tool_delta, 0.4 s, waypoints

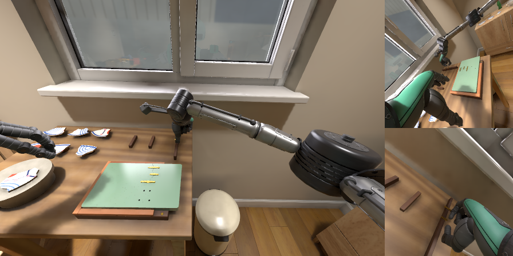R -46 346 436, -2 100 -2, 1 2 100, 7, tips 18 31 106, 18 63 108, 6 43 74, -10 41 66, -21 39 60. L -336 221 174, 21 97 15, -77 25 -59, 93, tips 15 8 124, 21 -101 126, 4 -101 126, -13 -102 122, -28 -102 104. Base. Camera 388, 2 56 83, 100 -3 0

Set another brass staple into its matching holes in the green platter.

R497510509499498500499t500500500i500500500m500500500r500500499l500500500 L500500500500500500499t500500500i500500500m500500500r500501500l500500500 B500500500
